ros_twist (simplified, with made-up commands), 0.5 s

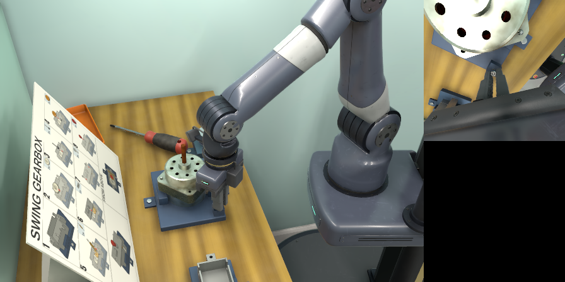R 411 189 52, 0 -1 -100, -53 -85 1, 9. Base. Camera 417 885 791, 1 -77 -63, -100 0 -1

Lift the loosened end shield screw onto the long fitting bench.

twist: {linear: {x: 0.000, y: 0.001, z: -0.002}, angular: {x: 0.00, y: 0.00, z: 0.00}}
gripper: {position: 0.024}
cmd_vel: {linear: {x: 0.000, y: 0.000}, angular: {z: 0.000}}
